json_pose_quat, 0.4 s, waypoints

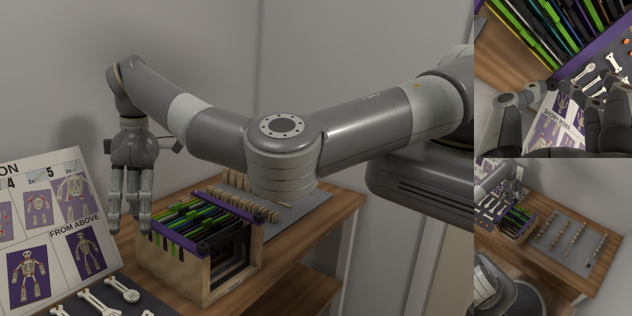R 556 396 156, -2 2 -100, -79 61 3, 20, tips 0 -24 176, 30 94 176, 0 20 177, -30 97 176. Base. Camera -159 740 559, 70 -62 -35, -65 -76 4
{"arm": {"position": [0.556, 0.396, 0.156], "rotation": [0.006, 0.443, -0.896, -0.013], "gripper": 0.020, "thumb": [0.000, -0.024, 0.176], "index": [0.030, 0.094, 0.176], "middle": [0.000, 0.020, 0.177], "ring": [-0.030, 0.097, 0.176]}, "base": [0.000, 0.000, 0.000]}

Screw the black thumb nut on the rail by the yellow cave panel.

{"arm": {"position": [0.555, 0.394, 0.156], "rotation": [0.008, 0.574, -0.819, -0.012], "gripper": 0.028, "thumb": [0.000, -0.028, 0.176], "middle": [0.000, 0.023, 0.177]}}
